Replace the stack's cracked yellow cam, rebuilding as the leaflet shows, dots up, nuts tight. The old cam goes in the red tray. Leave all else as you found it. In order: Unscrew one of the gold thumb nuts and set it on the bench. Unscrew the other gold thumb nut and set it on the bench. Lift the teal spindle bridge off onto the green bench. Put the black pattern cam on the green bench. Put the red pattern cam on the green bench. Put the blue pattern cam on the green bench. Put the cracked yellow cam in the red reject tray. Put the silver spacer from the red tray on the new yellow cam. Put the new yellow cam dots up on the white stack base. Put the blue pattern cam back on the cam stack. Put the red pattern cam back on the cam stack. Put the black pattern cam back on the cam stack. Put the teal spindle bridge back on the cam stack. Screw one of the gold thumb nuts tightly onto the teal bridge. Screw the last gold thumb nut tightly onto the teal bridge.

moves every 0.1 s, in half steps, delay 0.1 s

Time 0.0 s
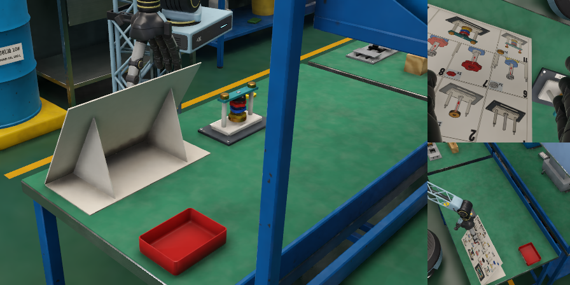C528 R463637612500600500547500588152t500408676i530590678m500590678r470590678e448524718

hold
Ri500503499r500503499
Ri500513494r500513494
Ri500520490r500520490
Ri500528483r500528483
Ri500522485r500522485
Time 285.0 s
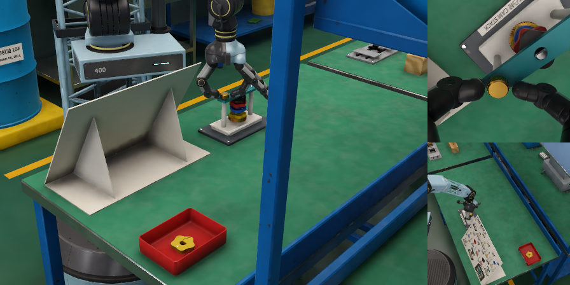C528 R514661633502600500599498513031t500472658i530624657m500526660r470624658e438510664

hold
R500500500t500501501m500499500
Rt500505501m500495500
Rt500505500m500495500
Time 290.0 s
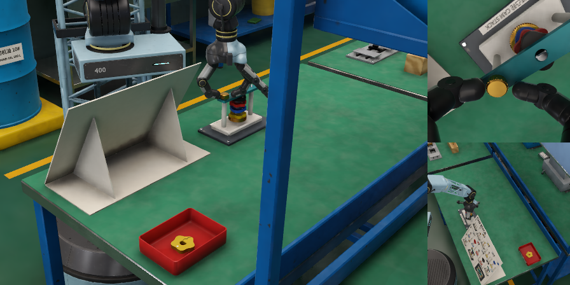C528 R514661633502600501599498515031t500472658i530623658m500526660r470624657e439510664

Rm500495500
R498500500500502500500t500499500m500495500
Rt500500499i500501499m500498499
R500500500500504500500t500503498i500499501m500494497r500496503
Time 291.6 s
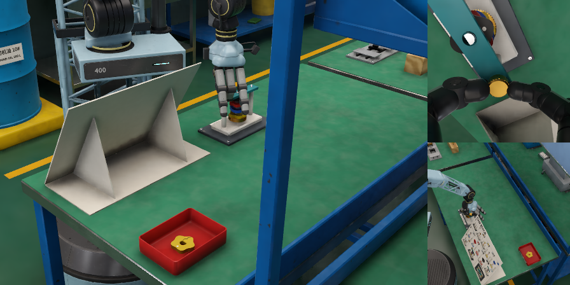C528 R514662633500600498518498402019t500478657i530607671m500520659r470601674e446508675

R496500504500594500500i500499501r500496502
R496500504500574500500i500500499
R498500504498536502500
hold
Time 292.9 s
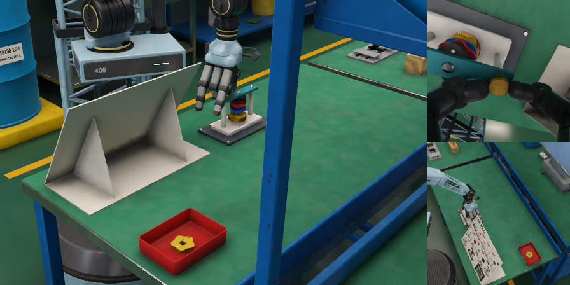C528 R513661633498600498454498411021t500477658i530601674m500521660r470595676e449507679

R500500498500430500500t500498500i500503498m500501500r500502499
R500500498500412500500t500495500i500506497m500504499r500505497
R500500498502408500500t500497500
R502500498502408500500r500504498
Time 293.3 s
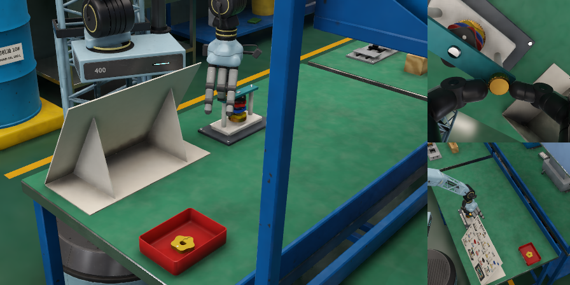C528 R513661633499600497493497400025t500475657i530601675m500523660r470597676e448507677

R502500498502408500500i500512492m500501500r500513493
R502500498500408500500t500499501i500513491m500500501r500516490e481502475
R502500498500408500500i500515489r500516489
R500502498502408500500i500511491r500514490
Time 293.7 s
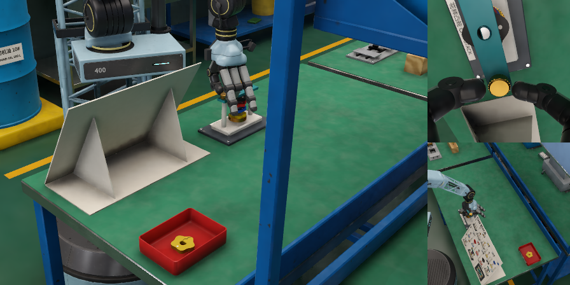C528 R514661633500600498556498417030t500473657i530613667m500525660r470609669e444508673

R502502500502406500500i500508493r500510492
R502500500502406500500r500506495
R502500500502408500500i500503497
R500500502502410498500i500504496
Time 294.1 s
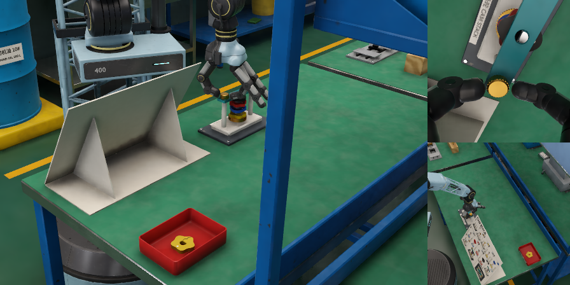C528 R514661633501600499596499470030t500472658i530622660m500525660r470623658e441509668

R500502500500436498500r500501499
R500500500500472500500
hold
hold
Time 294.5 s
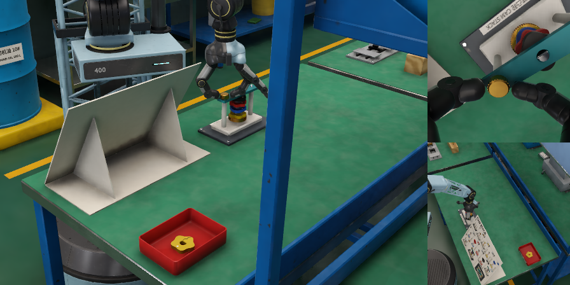C528 R514662633502600501599498515030t500472658i530622660m500525660r470624657e438510664

Rt500501500i500503497m500499500
R500498500500502500500t500505500m500495500
R500500498500504500500m500495500
Rm500495500
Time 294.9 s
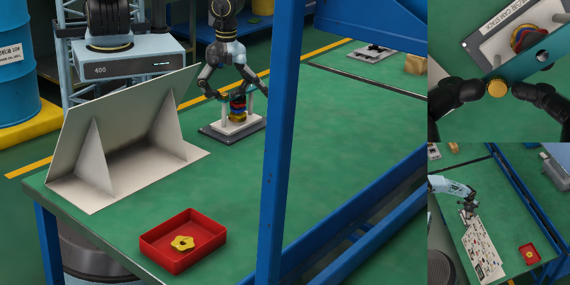C528 R514661633502600501599498515028t500473658i530621660m500524660r470624657e438510664

R500500500t500500499m500499499
R500500500500508500500t500502498i500502499m500494497r500496504
R500500500500538500500t500506496i500498502m500489494r500493506
R498500500500572500500t500508496i500493505m500488493r500493506
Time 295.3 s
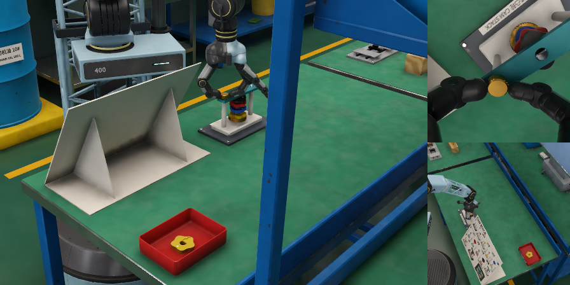C528 R514661633502600501599498511022t500475658i530621660m500521660r470624657e439510664

R498498500498590500500t500509497i500492506m500487494r500492506
R496498500498594500500i500492506r500492506
R496498500500594500500i500492505r500492506
R498500502500594500500i500492505r500492505
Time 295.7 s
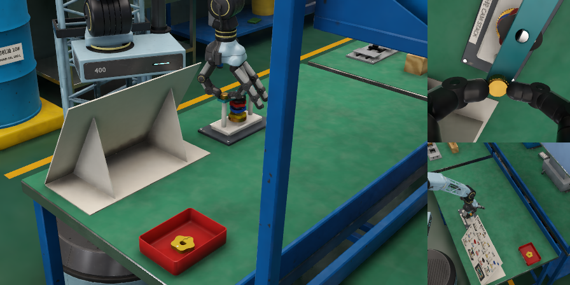C528 R514661632502600499590498456019t500477657i530613666m500519659r470615665e442508669

R498500502498594500500i500492505m500487494r500492505
R498500502498592500500i500492505r500492505
R498500502498590500500i500492504r500492505
R498500502500590500500
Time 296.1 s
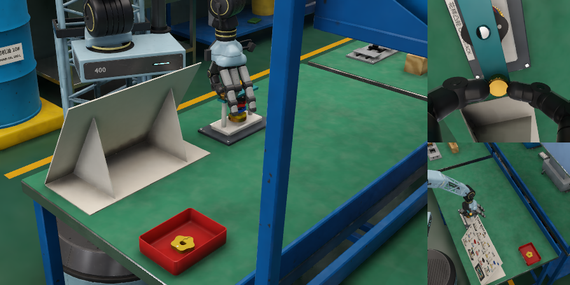C528 R514661633500600498543498410019t500478657i530604672m500519659r470605671e446507674

R498500502500592500500
R498500502500592500500i500496502m500486494r500499500
R498500504498588502500e510500510
R498500502498560502500
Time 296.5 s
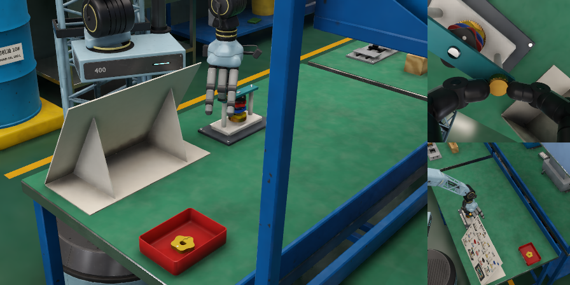C528 R513661633499600498479498402018t500478657i530598675m500519659r470599675e449507678

Rr500497501
hold
hold
Rt500504498m500492497
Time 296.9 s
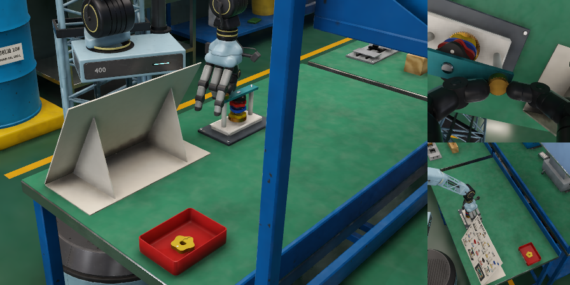C528 R513661633498600498453497412018t500478657i530595677m500519659r470597675e449507678

R498500502t500501500m500499500r500502499
R498498502500498500500t500499500m500501500
R500498500500490500500
R500500498500462498500t500499500
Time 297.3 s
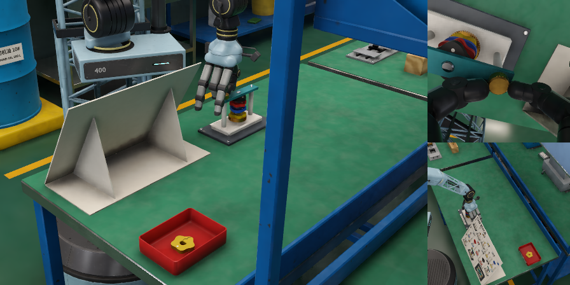C528 R513661633498600498455497411021t500477658i530595677m500521660r470598675e449507678

R500500498502430498500t500498500m500500499
R500500498502414500500t500495500m500504500
R502500498500410500500t500495500
R502500498500410500500t500497500m500504500
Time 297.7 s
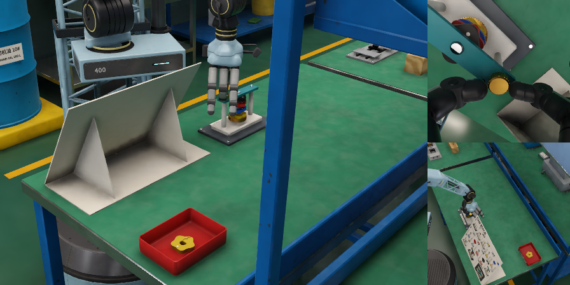C528 R513661633499600498502498400026t500474657i530595677m500523660r470598675e447507676

R500500498500410500500t500499500i500512493m500502500r500511494
R500500498502410500500i500517491r500516490
R502500498502410500500i500523485r500516490
R502500498502410500500i500517488r500514490
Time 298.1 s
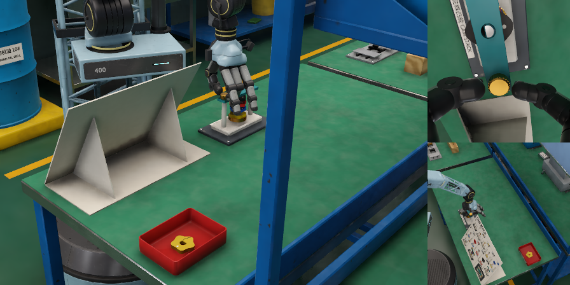C528 R514661633501600498562498422030t500472657i530608670m500525660r470610668e444508673

R502500500502408500500i500512490r500511492
R502502500502406500500i500507494r500508493
R502500500500406498500i500505496r500505496
R502500500500408498500e479508467
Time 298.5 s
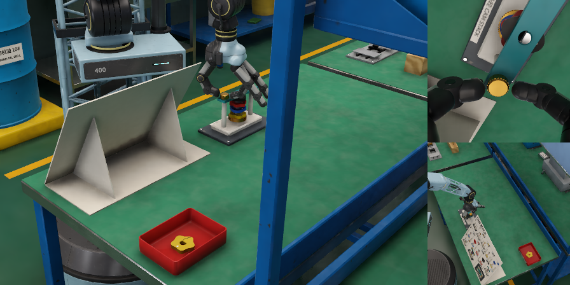C528 R514661632501600500597499477030t500472657i530623658m500525660r470622659e441509668

R502500502502434500500
R500502500502470500500
R500500500500494500500
hold
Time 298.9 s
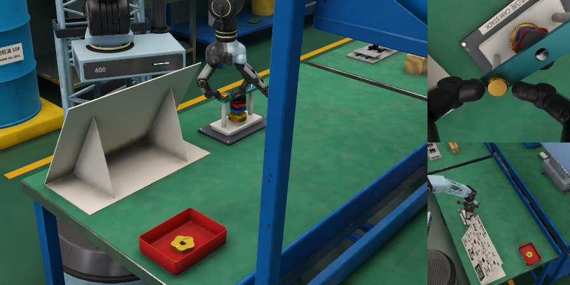C528 R514661633502600501599498515030t500472657i530625657m500525660r470625657e438510663

hold
Rt500504500m500496500
R500500500500502500500t500505500m500495500
hold
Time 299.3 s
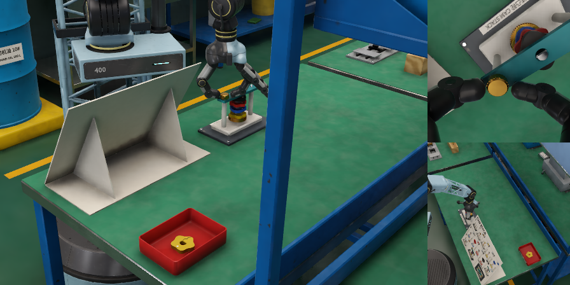C528 R514661633502600501599498515027t500473657i530625657m500524660r470625657e438510664

R500500500500502500500t500503500m500495500
R500500500500502500500t500499500i500499501m500498499
R500500500500504500500t500502498i500495505m500494496r500497502
R500500500500528500500t500506497i500493506m500489494r500493506
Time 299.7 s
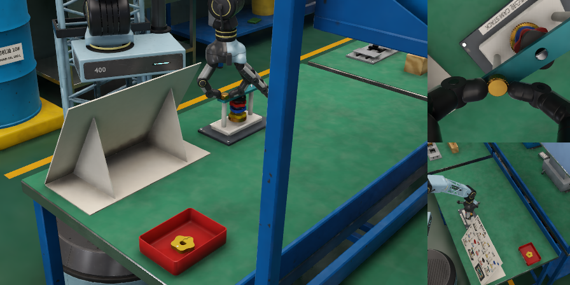C528 R514661633502600501599498513022t500475658i530624657m500520660r470624657e438510664

R498500500500564500500t500507496i500493506m500488494r500493506
R498500500500586500500t500508497i500492506m500488495r500492506
R498500500498594500500t500508497i500492506r500492506
R496500500498594500500i500492506m500488495r500492506
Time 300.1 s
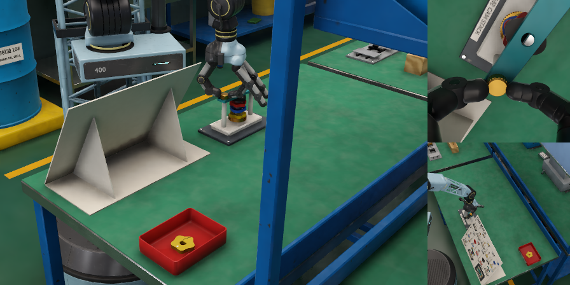C528 R514661632502600500595498468018t500477657i530615665m500518658r470615665e441509667

R496500500498594500500t500509497i500492505r500492505
R498500502500594500500i500492505m500487495r500492505
R498502502500592500500i500494504r500493504
R498502502500592500500i500493504r500493504
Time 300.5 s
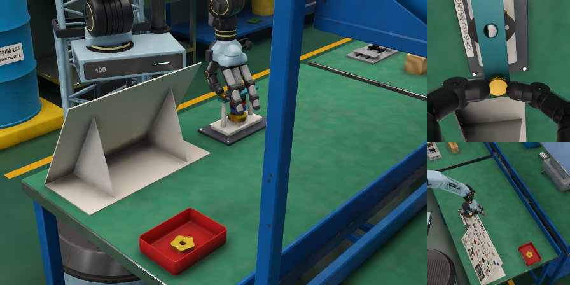C528 R514661632501600498554498416018t500478657i530606671m500519659r470606671e444508673

R498502502498590502500
R498502502498590502500i500498501r500495503
R498502502498592500500i500498501r500496502
R498502502500592500500
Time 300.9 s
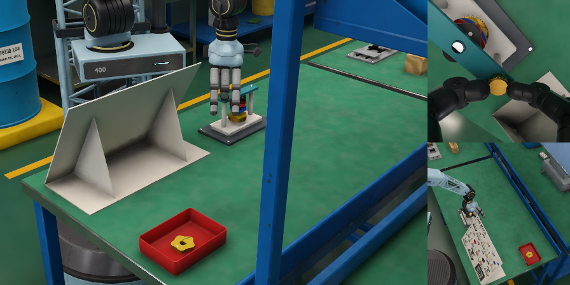C528 R513661633499600498492498400018t500478657i530601674m500519659r470600675e448507677

R498502502500570500500
R498502502500534500500
hold
hold
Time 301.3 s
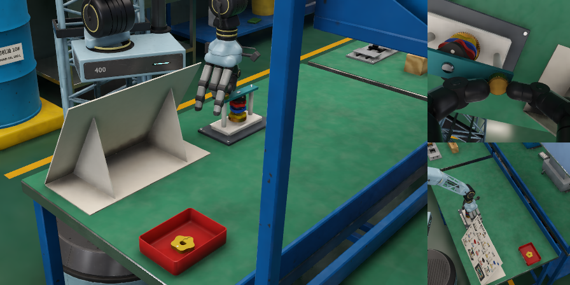C528 R513661633498600498453498412018t500478658i530599675m500519659r470597676e450507679

Rt500506497i500499500m500490496r500499500
Rt500502499m500497499r500499500
R500500502500496500500t500499500i500501500m500500501r500501500
R500500500500490500500i500501500m500501500r500501500
R500500500500460500500t500499500m500501500
R500500498500428500500t500499500
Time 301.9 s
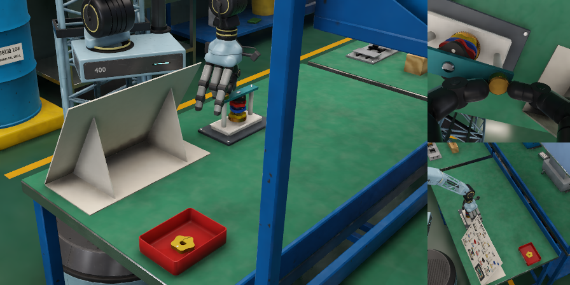C528 R513661633498600498456498410020t500477658i530600675m500520660r470598676e450507679

R500500498500410500500t500496500m500503500
R500500498500408500500t500494500i500509494m500505500r500510494e481504477
R502502498502408500500t500495500i500517489m500506500r500515491
R500500496502408500500t500498500i500519487m500503500r500516490
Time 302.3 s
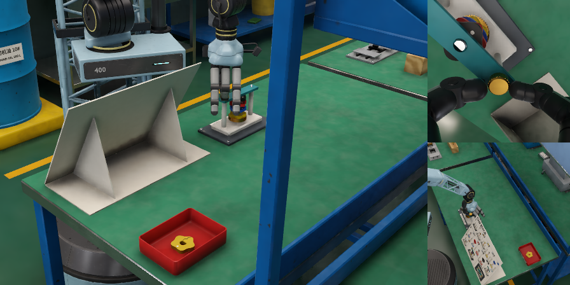C528 R513661633500600497511497401026t500474657i530601674m500523660r470599675e447507676

R502500498502408500500i500515489r500516489
R502500500500408500500i500509492r500513490
R502502500500410500500i500506495r500509492
R502502500502410500500
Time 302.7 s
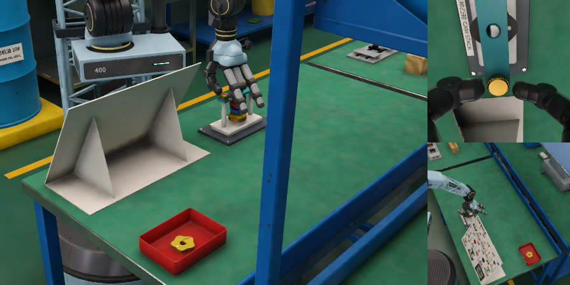C528 R514661632501600498570498428031t500472657i530621660m500526660r470619662e444508672

R502500500502408500500i500502498r500503497
R502500498502406500500
R500500500500428500500
R500502500500466500500
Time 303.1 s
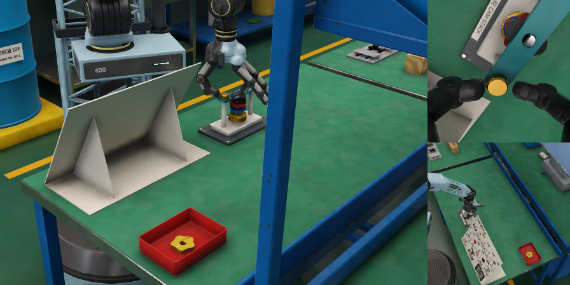C528 R514661632502600500599498486031t500472657i530624657m500526660r470624657e440509667

R500500500500492500500
hold
hold
Rt500504500m500496500
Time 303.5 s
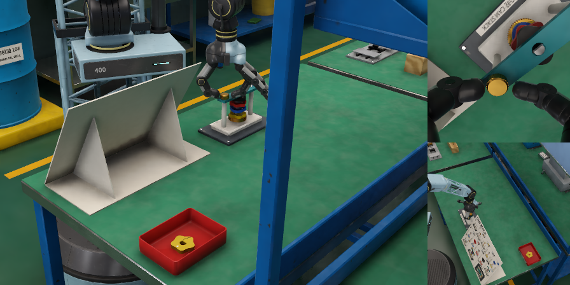C528 R514661632502600500600498502031t500472657i530624657m500526660r470625657e440509665

R500500502t500505500m500495500
R500500502500502500500m500495500
Rt500503500m500495500
R500500500500502500500t500498500m500495500
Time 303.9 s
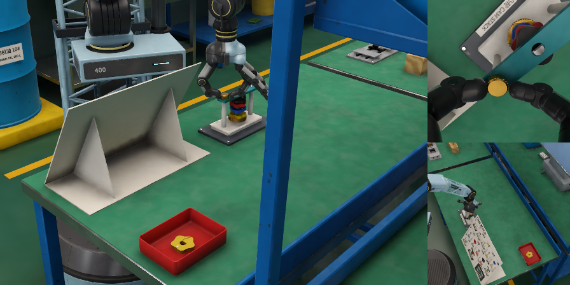C528 R514661633502600500600498501023t500475658i530624657m500521660r470625657e440509665

R500500500500504500500t500500499i500500501m500497498r500499501
R500500500500526500500t500505497i500497503m500490495r500495504
R498500500500560500500t500510495i500493506m500485491r500493506
R498500500500584500500t500511495i500493506m500484491r500492506
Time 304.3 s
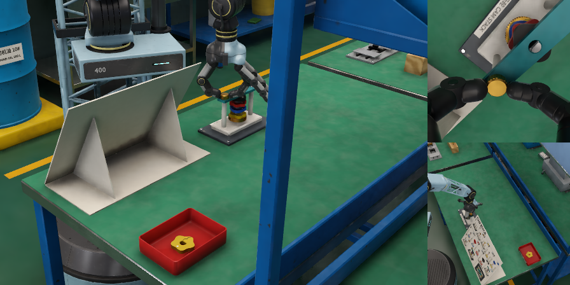C528 R514661632502600500599498489019t500476657i530623658m500518659r470622659e440509666

R496500500500592500500t500512495i500492506m500484492r500492506
R496500500498594500500i500492506m500483492r500492506
R496500502498594500500i500492506r500492505
R498500502498594500500i500492505r500492505
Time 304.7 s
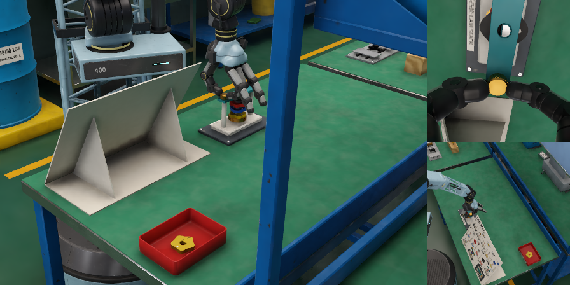C528 R514661632501600499572498431018t500477657i530613666m500518659r470612666e443508671

R498502502500594500500i500492505m500482491r500492505
R498504502500594500500t500510495i500492505r500492505
R500504504500594500500i500492505r500492504
R500506504498594502500i500493504r500492504
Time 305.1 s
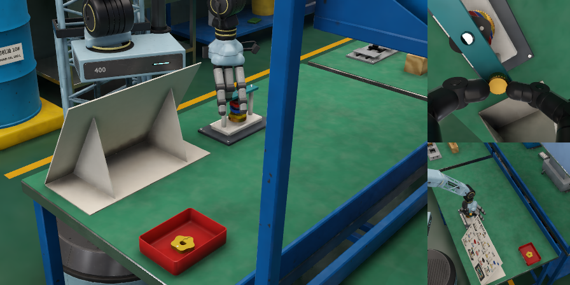C528 R513661633500600498514498401018t500478657i530604672m500519659r470603672e446507676

R500506504498586502500r500493504
R500506502500554502500
R498506502500520500500
hold
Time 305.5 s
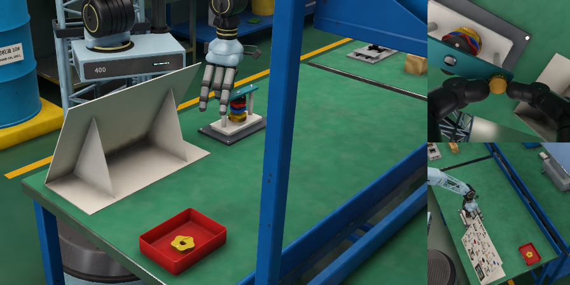C528 R513660633498600498466498406018t500477657i530599675m500518659r470595676e449507679

Ri500498500
R500508502500504500500
R500508502500516500500i500498501
R500508502500526502500
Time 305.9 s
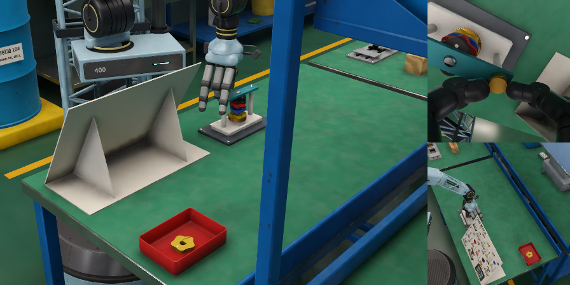C528 R513660633499600498464497407018t500478657i530596675m500519659r470595677e449507679

R498508502500520502500
R500508502
hold
hold
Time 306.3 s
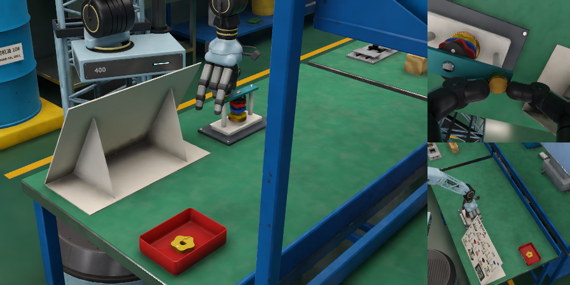C528 R513660633498600498454497411018t500477657i530596676m500519659r470595677e450507680

Rt500507497i500499500m500487494
R500508502500502500500t500502499i500499500m500496499
Rt500499500i500501500m500500501
Ri500501500m500501500
Rt500498500
R500504502m500501500
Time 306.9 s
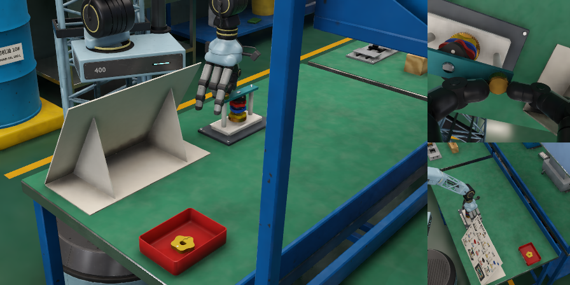C528 R513661633498600498453497412019t500477657i530596676m500519658r470595677e450507680

Rt500495500m500504501
R498500500502496500500t500494501i500510494m500508502r500511494
R498494500502484500500t500495501i500516491m500509502r500517491
R500484498500472500500i500517490m500506501r500521487
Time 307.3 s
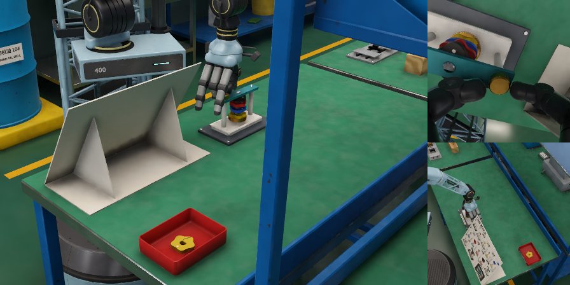C528 R513661633498600498454498411029t500472657i530601674m500525659r470600674e450507680

R500478500500464500500i500516489m500501500r500516489
R504474502500462500500i500512491r500512491
R519468513500470500500i500510492r500509493
R539464528500476500500i500506495
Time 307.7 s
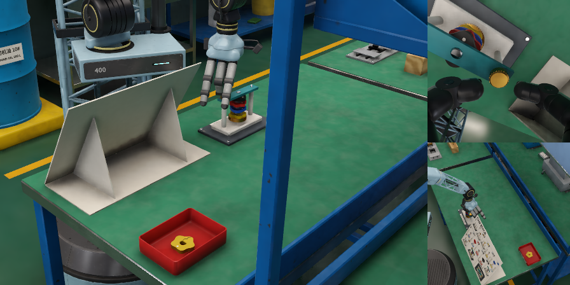C528 R514656633499600498478497403034t500470657i530620661m500528660r470621661e447506681

R564474541500470500500i500503497r500503498e506502502
R580490549502456500500
R588508552502442500500
R590520554502432500500i500503497
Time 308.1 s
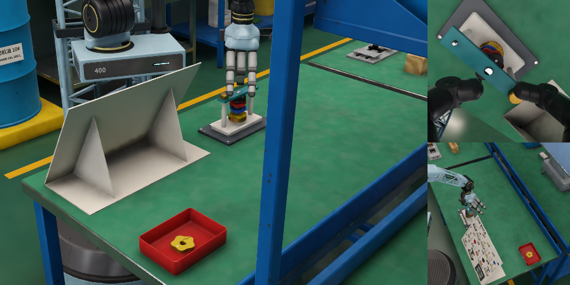C528 R527652642499600498503498400034t500470658i530622660m500528660r470624658e448506682

R588532552500420498500
R586540550500412498500i500505496r500501499
R582546549502406498500
R578554547502406500500i500503497
